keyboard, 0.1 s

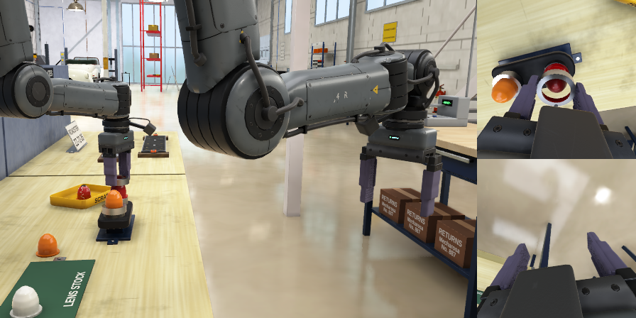R 264 209 738, 0 100 0, 71 0 -70, 94. L -306 288 1175, 0 100 -1, 27 1 96, 57. Base. Camera 407, 0 19 98, 100 -2 0

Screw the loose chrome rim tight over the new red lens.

L> f10 x12
